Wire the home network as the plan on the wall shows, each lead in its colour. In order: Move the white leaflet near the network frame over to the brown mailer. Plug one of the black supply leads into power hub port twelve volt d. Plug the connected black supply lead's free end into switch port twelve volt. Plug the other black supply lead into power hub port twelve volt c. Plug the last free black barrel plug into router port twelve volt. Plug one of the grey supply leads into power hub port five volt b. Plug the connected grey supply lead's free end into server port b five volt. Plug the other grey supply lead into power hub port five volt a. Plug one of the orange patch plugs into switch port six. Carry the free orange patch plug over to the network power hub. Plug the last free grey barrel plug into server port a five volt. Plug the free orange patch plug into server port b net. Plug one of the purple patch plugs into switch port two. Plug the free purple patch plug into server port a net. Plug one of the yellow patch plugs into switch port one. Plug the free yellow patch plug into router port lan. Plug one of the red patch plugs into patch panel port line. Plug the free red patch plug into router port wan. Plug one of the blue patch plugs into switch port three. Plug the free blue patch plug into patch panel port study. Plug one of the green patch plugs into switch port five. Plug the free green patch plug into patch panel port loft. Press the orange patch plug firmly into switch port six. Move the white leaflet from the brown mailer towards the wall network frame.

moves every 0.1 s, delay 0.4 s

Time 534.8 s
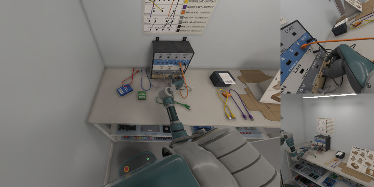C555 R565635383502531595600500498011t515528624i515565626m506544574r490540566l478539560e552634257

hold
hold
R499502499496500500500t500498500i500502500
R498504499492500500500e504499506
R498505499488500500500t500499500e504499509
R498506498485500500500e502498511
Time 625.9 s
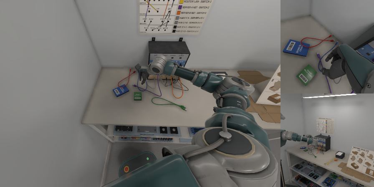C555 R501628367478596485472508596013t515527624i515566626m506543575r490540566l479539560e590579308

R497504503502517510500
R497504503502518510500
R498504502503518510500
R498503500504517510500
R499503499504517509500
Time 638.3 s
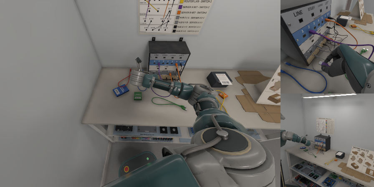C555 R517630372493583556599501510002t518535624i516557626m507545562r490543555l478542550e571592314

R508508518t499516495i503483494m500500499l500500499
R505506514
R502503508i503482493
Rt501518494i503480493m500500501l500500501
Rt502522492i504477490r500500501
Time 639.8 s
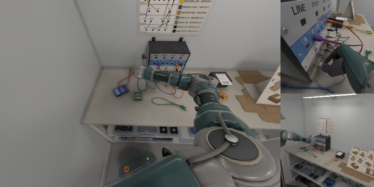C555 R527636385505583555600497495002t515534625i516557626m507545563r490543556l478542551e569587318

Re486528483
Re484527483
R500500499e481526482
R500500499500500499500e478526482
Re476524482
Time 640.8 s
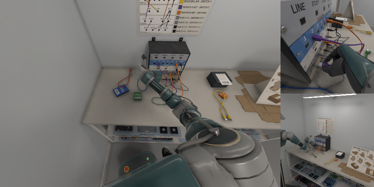C555 R528636386505584555600497496002t515534625i518557627m507545563r490543556l478542551e554615301

hold
hold
hold
R497498501503502502500
R495498503505504504500
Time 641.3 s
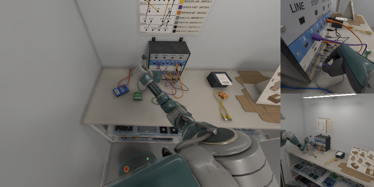C555 R528636385505583555600497496002t514534625i516557626m507545563r490543556l478542551e548620297

R494497505507505506500
R494497505507504506500
hold
hold
R500499499
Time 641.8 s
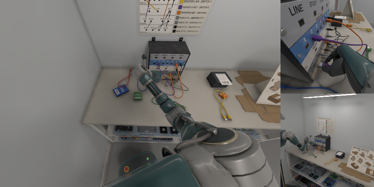C555 R527636387504581558600500492002t514534625i516557626m507545563r490543556l478542551e547620297

hold
hold
hold
hold
hold
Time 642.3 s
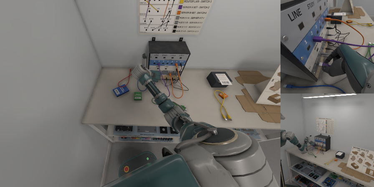C555 R525635388503578562599505489002t514534625i516557626m507545563r490543556l478542551e545621297

hold
hold
hold
hold
hold
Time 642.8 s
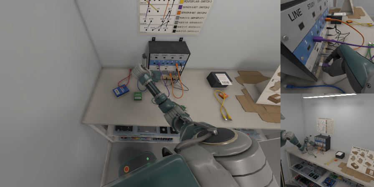C555 R525635388503578562599505489002t514534625i516557626m507545563r490543556l478542551e545621297

R500499500500501500500
R500498502499502500500
R499498503
R499498503
R499499503500501500500
R499499503500503500500
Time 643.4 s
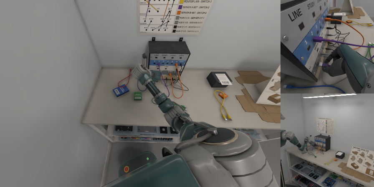C555 R526635388503578562599505488002t514534625i516557626m507545563r490543556l478542551e545621297

R499499502
Rt504521493i504479492
Rt504524491i504476489
Rt505527489i505473487
Rt506529488i506469485
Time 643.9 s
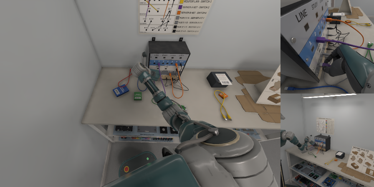C555 R525635391505579561599505485002t513534625i516557626m507545563r490543556l478542551e543619299

Rt506530487i505468484
Rt507534484i507466481
Rt507535483i507464480
hold
hold
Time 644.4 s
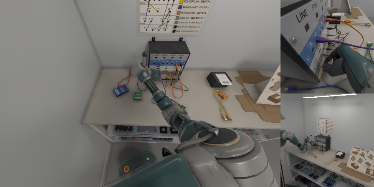C555 R526635391505579561599505485001t513535625i516557626m507545563r490543556l478542551e542619300

hold
R499499501500501500500
R498499503500502500500
R498499503500502500500
R499500503t509534484
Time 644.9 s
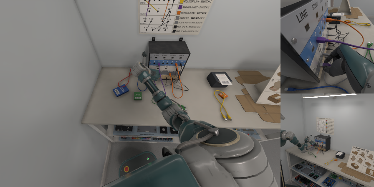C555 R526635391505579561599505485000t513536624i517557626m507545563r490543556l478542551e542619300

R499500503501501500500
R498499504
hold
hold
Rt510534484i507464480
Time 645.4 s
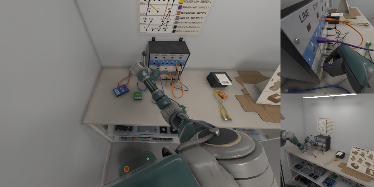C555 R526635392507579561598505482000t511536624i517557626m507545563r490543556l478542551e541618301

hold
Rt511532485i507466482
R499500501t505516495i503482494
R499500499t499500500i501500500
R500501499504499499500t499499500i500501500
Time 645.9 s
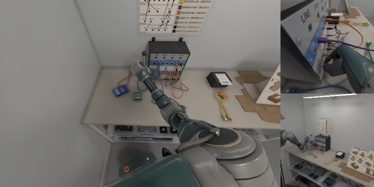C555 R525635392508579561598505481000t512536624i516557626m507545563r490543556l478542551e540618301

R500502498511498498500t500498500
R500502497515496497500t501498499i500501499
R500502496517496497500t501497499i500502499
R500502497517496497500t500497500i500503500
R499502497517496497500t500498500i500502500
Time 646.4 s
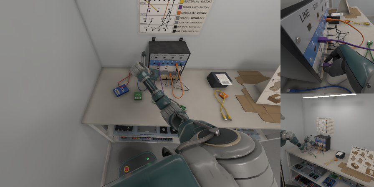C555 R525635392508577564598505482004t511534625i516560627m507545563r490543556l478542551e541619300

R499502497517496497500t501501501m500498503r500498503l500498503
R500502497517496497500t502502500i499499499m500499503r500497504
R500502498517495496500t503502500i500498499m500499507r500498507l501498507
R500502498517495496500m500500505l501499507
R500502498512497498500t501501500i500499500r500500504
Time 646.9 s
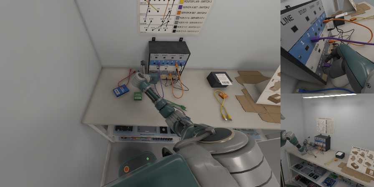C555 R525636392506555584599504490008t512531624i516562626m507545563r490543556l478542551e547624292

R500501498506499499500m499500502r500500503l500500505
Rm499500502r500500503l500500504
Rm500500504r500500503
Rt500504500m500500503r500500501l500500499
Rl500500497
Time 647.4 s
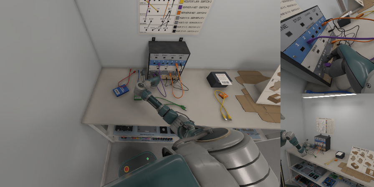C555 R525636392502532595600501497005t515533624i516561625m507544570r490540564l479539560e552626286

Rt500504500
Rt501510497i501488497r500500499l500500498
Rt503527488i505472488m500500497r500500498l500500497
Rt506541476i509459475r500500497l501500497
R500500501t507543473i510458472m500500497r500500497
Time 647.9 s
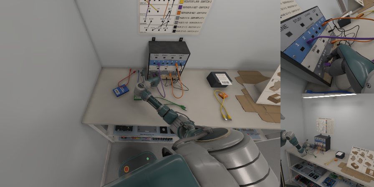C555 R525636392503531595600500497002t515535625i516561626m506543574r490540566l479539561e552626286

R500501502t505538476i508463474m500500497r500500497l501501497
R500501503m500500497r500500497
R499500505i509462474m500500497r500500497l500500498
R499501506t505538475m500500497r500500497l500500498
R499502507
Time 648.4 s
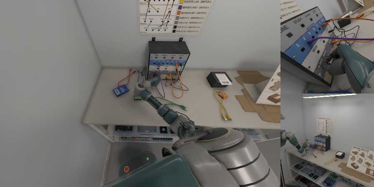C555 R525635392503531595600500497000t517542623i517554624m506544571r490540562l479539557e552626287

R500503507i509461473m500500497r499501498l500501498
R501503508e502497506
R501503509
R501502510m500501498r500501499l500501499
hold
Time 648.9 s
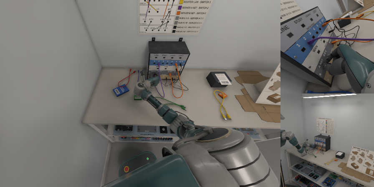C555 R525635393503531595600500497000t516543622i516555624m506544566r491540558l479540553e552626288

hold
R500500504t506537476r500502499
R499498499t506536478i509461474r500501500
R499497498t504527486i506470483m500500502r500500501l501499501
R499496496t501503498i502492496m500499507r500499504l501499504
R499493492t499486502i499508500m500499506r500498508l501498507
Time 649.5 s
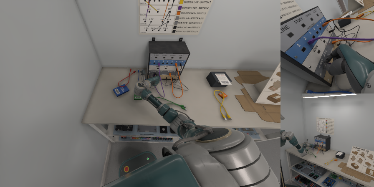C555 R525635394502531595600500497000t516544622i516555625m506545563r490541557l478542552e553625289

R499492487t499484502i498511501m500499508
R499493483l500500504
R499495482t500494501i499505501r500500502l500500502
R499497481t500499500
R499498482r500500501
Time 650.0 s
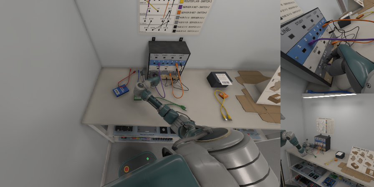C555 R525633390502531595600500497000t515537623i517557624m506544569r490540563l479539557e553626286

R499499488
hold
hold
hold
R501505501
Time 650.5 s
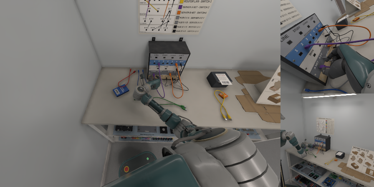C555 R525632382502531595600500497011t515528624i515565626m507543574r490540566l479539560e556627281

R502510504e502498503
R502512506
R501509508
R500506508
R500503507
R500501504
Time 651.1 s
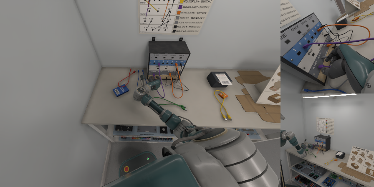C555 R525634382503531595600500497011t515528624i515565626m507543574r490540566l479539560e556627281

hold
hold
Rt500503500i500497500
Rt500505500i500495500
Ri500494500
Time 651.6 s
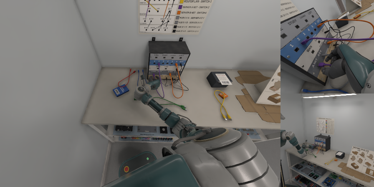C555 R526638386503531595600500497011t515528624i515565626m507543574r490540566l479539560e555627283

Rt500504500i501494500
Rt500504500i501494500
Rt500504500i501494500
Rt500504500i501494500
Rt500504500i501494499
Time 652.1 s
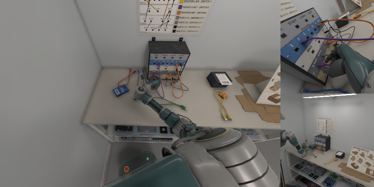C555 R526637386503531595600500497004t515533624i516560626m507543574r490540566l479539560e555627283

Rt500505500i501493498
R499499500t500506500i501493498
Rt500507500
Rt501511496i502488496l500500499
Rt503528487i505470486m500500498r500501498l500500498
